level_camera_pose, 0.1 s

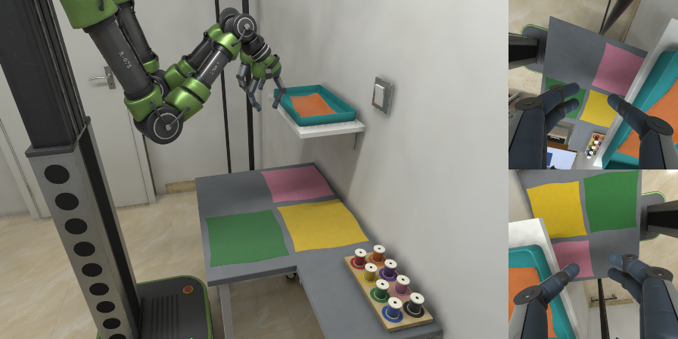R 28 355 1028, 0 100 0, -99 0 -15, 36, tips 0 -27 146, 12 27 147, -12 26 147. L -13 355 1226, 0 100 0, 91 0 42, 37, tips 0 28 146, 12 -27 147, -12 -26 147. Base. Camera 777, -2 50 87, 100 3 0
R507589507500600500401500485036t500500500i500500500m500500500 L497589556500600500591500542037t500500500i500500500m500500500 B500500500

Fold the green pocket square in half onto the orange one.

R504602498500600500401500488036m500499500 L493602548500600500592500539037
